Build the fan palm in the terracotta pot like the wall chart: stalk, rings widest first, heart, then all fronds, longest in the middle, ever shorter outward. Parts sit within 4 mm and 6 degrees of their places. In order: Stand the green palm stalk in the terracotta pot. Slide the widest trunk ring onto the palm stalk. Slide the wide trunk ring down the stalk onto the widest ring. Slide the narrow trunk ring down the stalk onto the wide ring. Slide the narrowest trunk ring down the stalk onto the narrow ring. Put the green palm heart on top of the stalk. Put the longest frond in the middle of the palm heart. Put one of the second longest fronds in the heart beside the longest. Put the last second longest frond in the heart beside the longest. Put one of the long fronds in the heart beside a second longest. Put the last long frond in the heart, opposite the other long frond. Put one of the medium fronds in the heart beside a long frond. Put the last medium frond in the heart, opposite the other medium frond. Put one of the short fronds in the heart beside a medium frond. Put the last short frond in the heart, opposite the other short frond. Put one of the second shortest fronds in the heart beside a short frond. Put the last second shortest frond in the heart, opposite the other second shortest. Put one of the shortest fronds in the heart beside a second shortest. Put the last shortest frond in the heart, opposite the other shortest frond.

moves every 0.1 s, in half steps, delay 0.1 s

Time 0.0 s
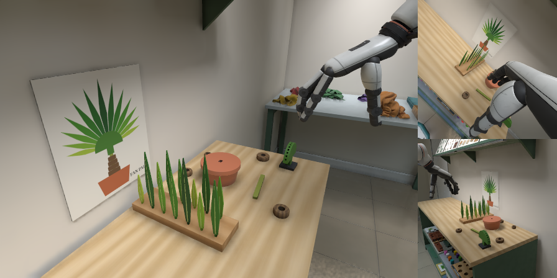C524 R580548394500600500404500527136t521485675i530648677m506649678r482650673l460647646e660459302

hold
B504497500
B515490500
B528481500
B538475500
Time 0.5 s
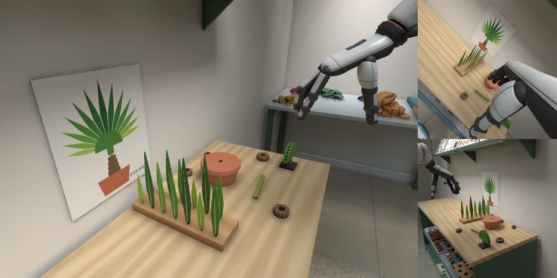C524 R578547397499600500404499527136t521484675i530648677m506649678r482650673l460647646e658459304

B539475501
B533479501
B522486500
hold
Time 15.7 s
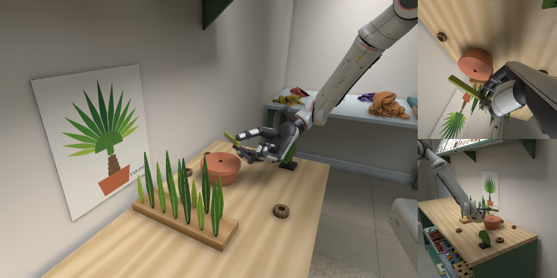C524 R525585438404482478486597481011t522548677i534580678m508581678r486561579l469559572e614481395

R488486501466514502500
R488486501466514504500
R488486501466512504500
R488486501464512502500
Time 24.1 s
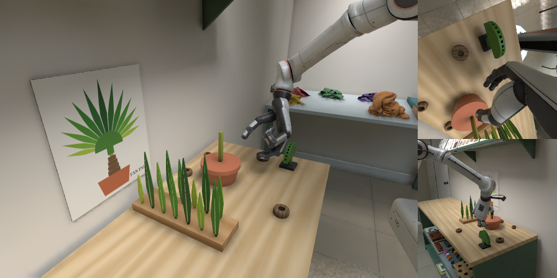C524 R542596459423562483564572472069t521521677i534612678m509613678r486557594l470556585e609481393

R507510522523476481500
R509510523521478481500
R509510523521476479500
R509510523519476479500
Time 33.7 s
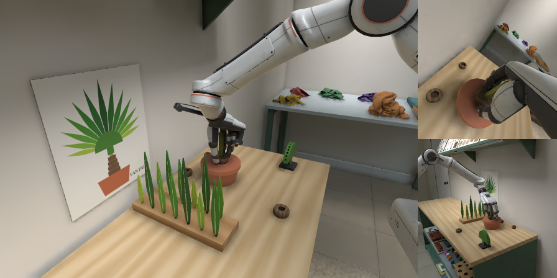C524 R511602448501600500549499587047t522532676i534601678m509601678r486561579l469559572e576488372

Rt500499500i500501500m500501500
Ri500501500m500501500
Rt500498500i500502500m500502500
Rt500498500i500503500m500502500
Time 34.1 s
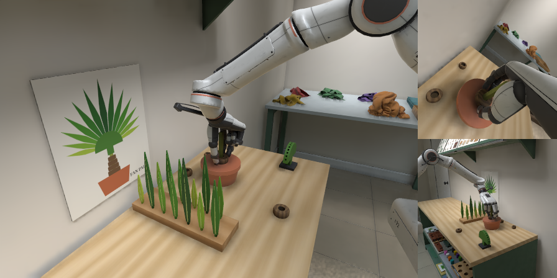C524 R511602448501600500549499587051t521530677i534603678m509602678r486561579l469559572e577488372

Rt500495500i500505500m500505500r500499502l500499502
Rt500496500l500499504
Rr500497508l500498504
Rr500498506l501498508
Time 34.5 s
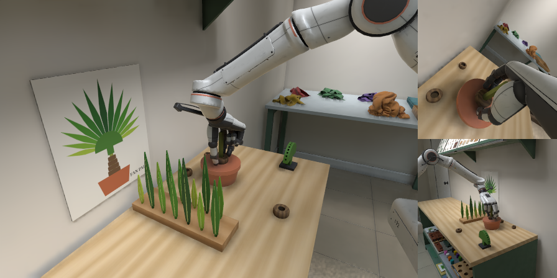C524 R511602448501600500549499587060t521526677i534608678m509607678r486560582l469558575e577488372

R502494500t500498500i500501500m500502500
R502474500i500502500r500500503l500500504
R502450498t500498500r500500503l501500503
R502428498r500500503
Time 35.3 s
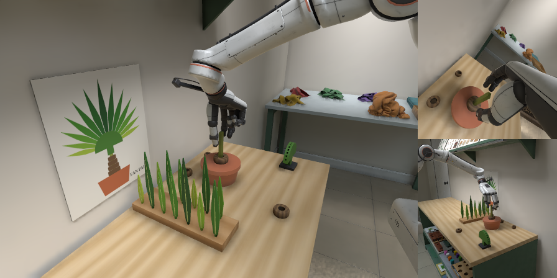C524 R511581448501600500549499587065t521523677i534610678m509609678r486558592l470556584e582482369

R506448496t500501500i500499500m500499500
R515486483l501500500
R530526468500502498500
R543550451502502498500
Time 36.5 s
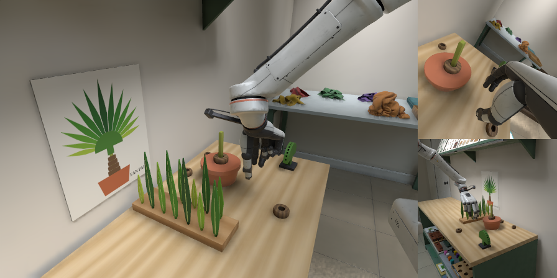C524 R536598420501600502550498587063t521524677i534609678m509608678r486557594l470555585e595469356

R560550432
R556546436496500500500
R550542441496500500500
R539532455
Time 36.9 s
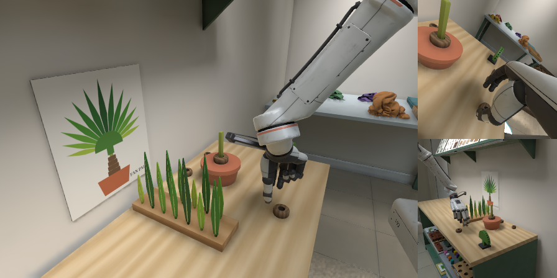C524 R549609405501600501550498587063t521524677i534609678m509608678r486557594l470555585e598466351

R526520470498498500500
R515508487
R506502496498500500500
R502500500
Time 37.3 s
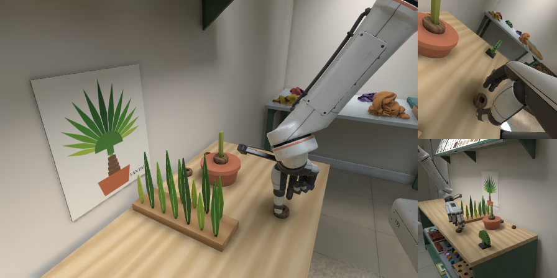C524 R555614398500600501549499587063t521524677i534609678m509608678r486557594l470555585e599466349

hold
hold
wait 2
R500500502
hold
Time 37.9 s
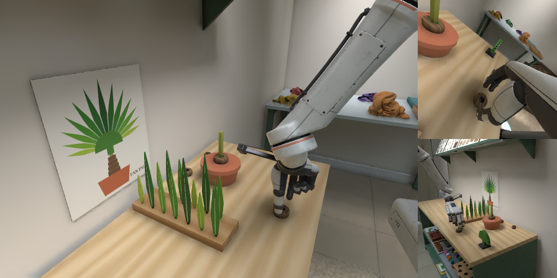C524 R555615398500600500549500587063t521524677i534609678m509608678r486557594l470555585e598466349

hold
R502498500
hold
R502506500t500505500i500494500m500494500
R504522500t500511500i500488500m500488500
R504530500t500512500i500488500m500489500
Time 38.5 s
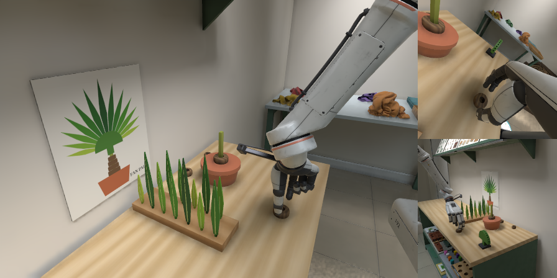C524 R555615399500600500549500587061t521525677i534608678m509607678r486557594l470555585e598466350

R502528498t500504500i500494500m500494500
R502518498t500503500i500497500m500498500
R502508500t500504499i499497499m500497499r500500499l500500499
Rt501510498i499495499m500495498r500500496l500501497
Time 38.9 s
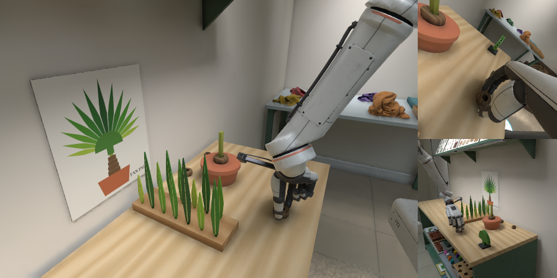C524 R555621398500600500549500587043t521533677i534597678m509597678r486557594l470555585e593469351

Rt501515496i499493498m500493497l501500496
Rr500500496l501501496
Rt501515497i499492498m500492498r500500496l501501496
Rr500500496
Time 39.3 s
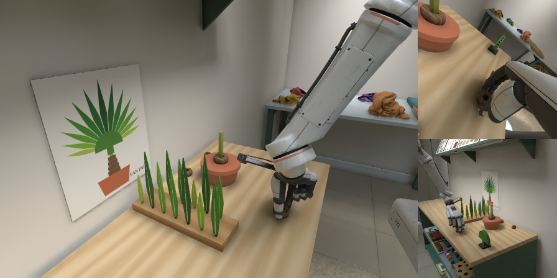C524 R555621398500600500549500587040t521535676i534596678m509596678r486557590l470556581e593469351

Rr500501496l500501497
Rr499501496l500501497
hold
Rt501514498r499501496l500501497
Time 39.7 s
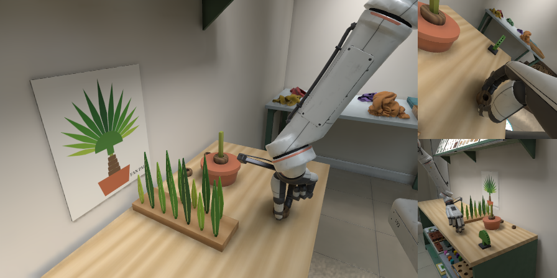C524 R555621398500600500549500587040t521535676i534596678m509596678r486557584l470558576e593469351

hold
Rt501513497i499493499m500493498r500502498l500501497
R500488502t501512497i499494499m500494498r500502498
R496470504500502500500t501510498i499495499m500495499
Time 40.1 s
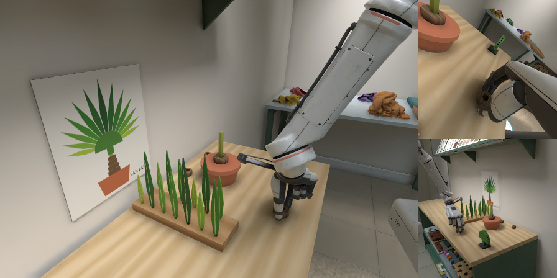C524 R555621398500600500549500587040t521534677i534596678m509596678r486558581l469559573e593469351

R487450517500504500500t501509498r499502499
R470436536502508498500
R457430551502510496500
R451430555502510498500
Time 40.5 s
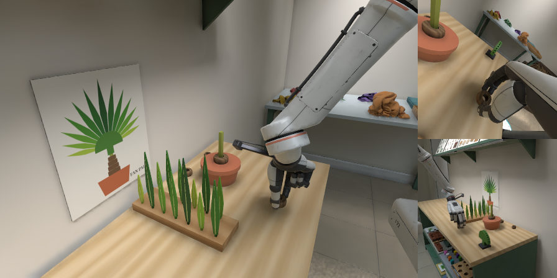C524 R552611402501600501552499585041t521534676i534596678m509596678r485561579l469559572e598466351

R452430559502510498500t501512498
R452430561502508500500
R450430561502508500500
R450430561502510500500
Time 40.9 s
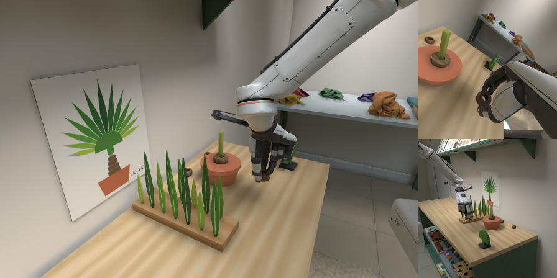C524 R542598413502600501558498582040t521534676i534596678m509596678r485561580l469559572e597467353

R450432561502508502500
R450434563502508502500t501510498m499495498
R452436565500508502500
R452438565500508502500
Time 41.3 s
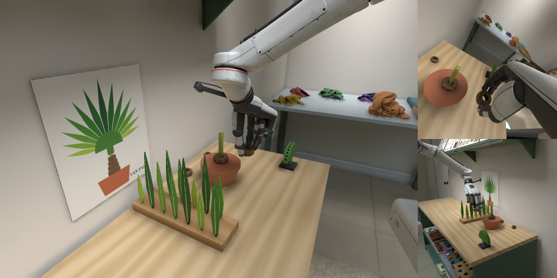C524 R529581428502600502563498577040t521534676i534596678m509596678r485561580l469559572e593470358

R452446563500506504500
R452458563500506504500t501512498i499494499m500495498
R455472557498506502500
R463488548498506502500
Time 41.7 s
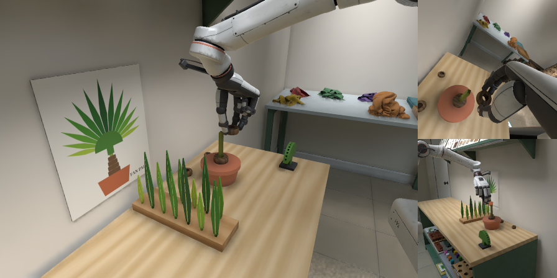C524 R518569441500600500568499574040t521534676i534596678m508596678r485561580l469559572e586477365

R474504534t501511498
R487516517500502502500
R496518506
hold
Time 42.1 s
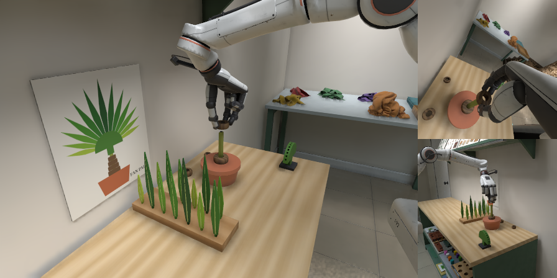C524 R511570449500600498570501571040t521534677i534596678m508596678r485561580l469559572e579486371

Rt501510498i499495499
hold
hold
hold
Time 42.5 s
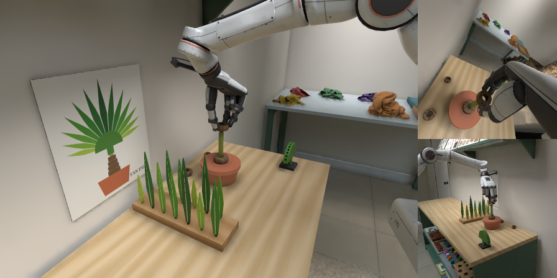C524 R511571449500600499570501571040t521534677i534596678m508596678r485561580l469559572e579486371

R500500498
R500504496
R500508494
R500508496
R502508498
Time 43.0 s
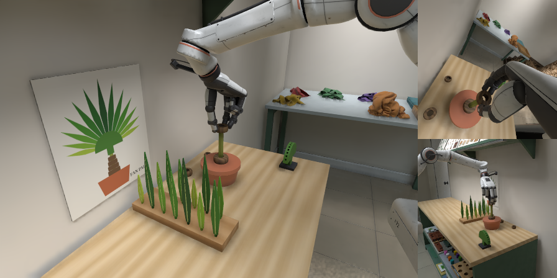C524 R511572449500600499570501571040t521534677i534596678m508596678r485561580l469559572e578486371

R502508500
R502508498
R502508498
R502508498502500500500
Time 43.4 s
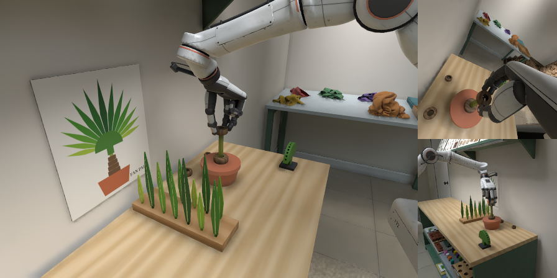C524 R511575449500600499570501571040t521534677i534596678m508596678r485561580l469559572e578486371

R502508498
R500506498
hold
hold
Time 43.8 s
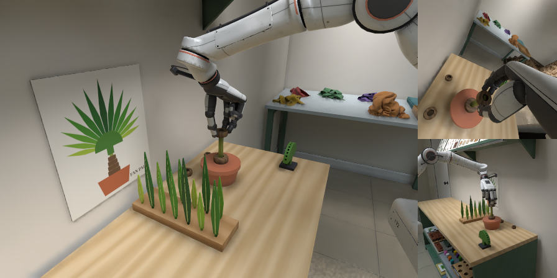C524 R510576449500600500570500571040t521534677i534596678m508596678r485561580l469559572e578487371

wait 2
R502502498t500511498
R502520498
R502538498502500500500
R502552500
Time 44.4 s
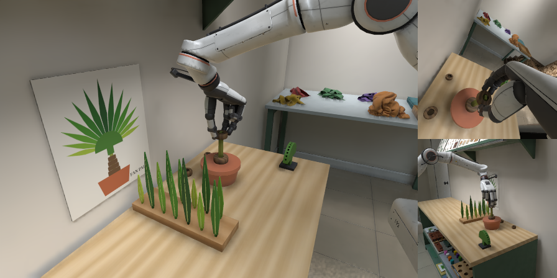C524 R510580448500600500570500571040t521534677i534596678m508596678r485561580l469559572e577487372

R504556500
R504556500
R502552498
R502540498
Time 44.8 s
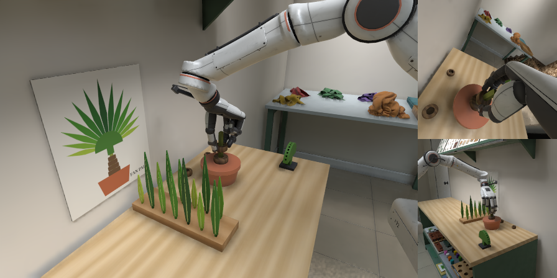C524 R511592449500600500570500571040t521534676i534596678m508596678r485561580l469559572e575491373

R502526498
R502512500
hold
hold
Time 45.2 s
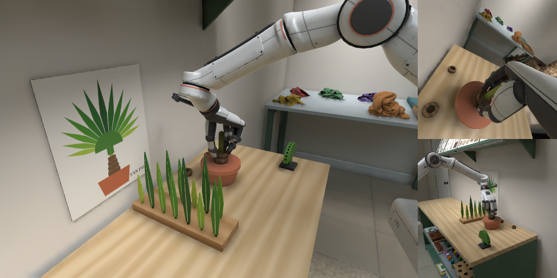C524 R511597449500600501570500571040t521534676i534596678m508596678r485561580l469559572e573493374

Rt500507499i500496499m500497499
Rt500503500i500499500m500499500
Rt500499500i500501500m500501500
Rt500499500i500502500m500501500
Rt500498500i500502500m500502500
Rt500498500i500503500m500503500
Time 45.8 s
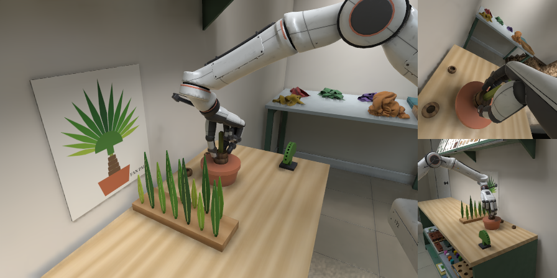C524 R511597449500600501570500571043t520533677i534597678m508597678r485561580l469559572e573493374

Rt500495500i500507500m500506500r500499502l500499502
Rt501496500m500506500r501496505
Rt501498500i500503500r500497509l501497507
Rr500499506l501499505
